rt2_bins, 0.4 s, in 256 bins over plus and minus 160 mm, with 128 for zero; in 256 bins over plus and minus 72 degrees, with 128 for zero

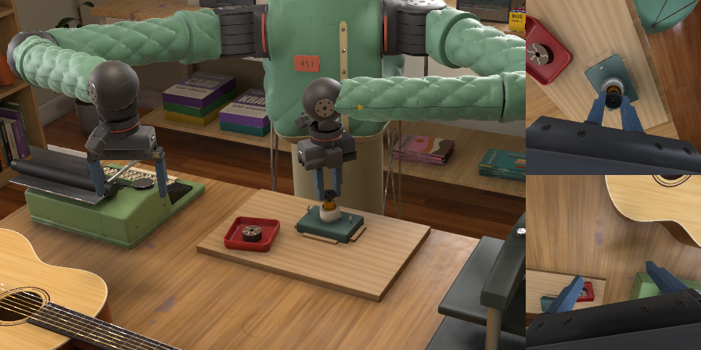R 833 -306 232, 0 0 -100, 0 -100 0, 110. L 620 40 108, 0 0 -100, -46 89 0, 26. Camera 2103 183 949, -87 -16 -47, -15 99 -7

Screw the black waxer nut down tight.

0 128 128 128 128 128 128 0 128 128 128 128 128 43 254
